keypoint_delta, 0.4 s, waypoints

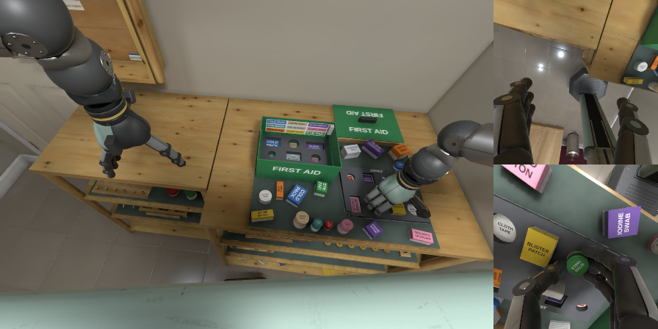R 424 654 283, -1 100 0, -91 -1 -41, 35, tips 0 -24 145, 23 18 145, 0 28 147, -23 18 145. L -226 407 274, 0 100 0, 100 0 5, 126, tips 0 76 145, 23 -74 147, 0 -74 147, -23 -74 147. Base. Camera 1548, 0 83 55, 100 0 0

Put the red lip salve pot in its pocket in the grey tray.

R500488500513501506488501494t500493500i500511501m500506500r500511501 L500500500 B500500500
